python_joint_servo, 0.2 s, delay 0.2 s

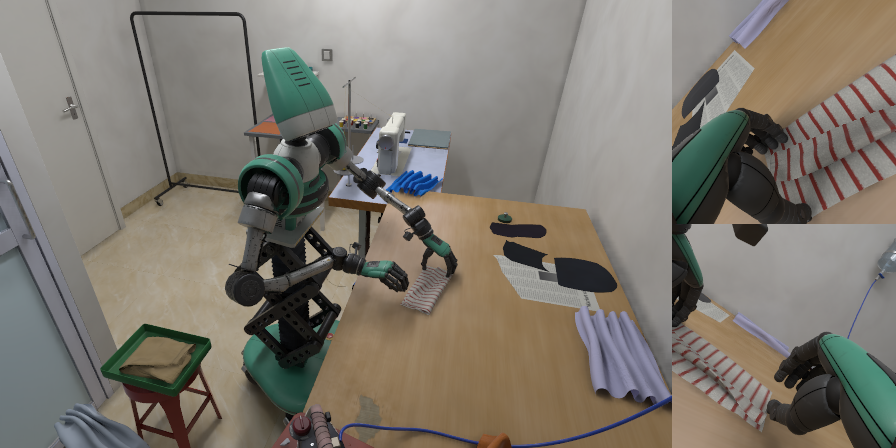R joints 0 43 -46 127 -53 -56 84, 439 -121 864, 68 1 -74, 74 0 68, 22, tips 15 28 124, 21 65 126, 4 65 126, -12 66 121, -27 67 109. L joints 40 30 -54 99 19 -66 44, 536 70 816, 5 -2 -100, -98 18 -5, 74, tips 15 1 124, 21 -88 125, 4 -88 125, -13 -89 121, -28 -90 109. Torso joints 275. Base. Camera 616 -1192 1731, -30 81 -51, 94 34 -1
right.servo_j([0.006, 0.749, -0.804, 2.211, -0.932, -0.978, 1.460])
right.gripper.move(0.022)
right.move_thumb(0.015, 0.028, 0.124)
right.move_index(0.021, 0.065, 0.126)
right.move_middle(0.004, 0.065, 0.126)
right.move_ring(-0.012, 0.066, 0.121)
right.move_little(-0.027, 0.067, 0.109)
left.servo_j([0.700, 0.526, -0.935, 1.726, 0.330, -1.157, 0.769])
left.gripper.move(0.074)
left.move_thumb(0.015, 0.001, 0.124)
left.move_index(0.021, -0.088, 0.125)
left.move_middle(0.004, -0.088, 0.125)
left.move_ring(-0.013, -0.089, 0.121)
left.move_little(-0.028, -0.090, 0.109)
torso.move(0.275)
base.move(0.000, 0.000, 0.000)

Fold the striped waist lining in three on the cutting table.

right.servo_j([0.007, 0.749, -0.804, 2.211, -0.931, -0.977, 1.460])
right.move_thumb(0.015, 0.028, 0.125)
right.move_ring(-0.013, 0.065, 0.121)
right.move_little(-0.028, 0.067, 0.110)
left.servo_j([0.701, 0.523, -0.935, 1.719, 0.330, -1.153, 0.768])
left.gripper.move(0.045)
left.move_thumb(0.016, -0.019, 0.124)
left.move_index(0.021, -0.079, 0.125)
left.move_middle(0.004, -0.081, 0.125)
left.move_ring(-0.013, -0.080, 0.121)
left.move_little(-0.028, -0.082, 0.110)
